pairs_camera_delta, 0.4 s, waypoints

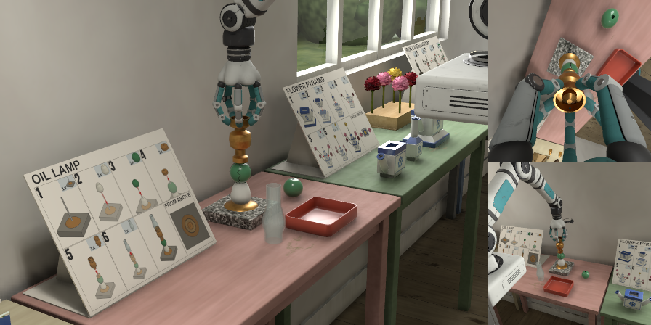R -10 -110 1806, 1 96 29, 54 24 -81, 44, tips 0 -30 146, 29 -10 146, 18 24 147, -18 25 146, -29 -10 146. Camera 687, -1 -96 -29

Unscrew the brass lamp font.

position x=+0 y=-2 z=-1 rotation rx=-0.1 ry=-11.4 rz=-3.5 grip=-15 thumb thumb_x=+0 thumb_y=+17 thumb_z=-8 index index_x=-22 index_y=+8 index_z=-11 middle middle_x=-14 middle_y=-21 middle_z=-12 ring ring_x=+13 ring_y=-20 ring_z=-11 little little_x=+22 little_y=+9 little_z=-11
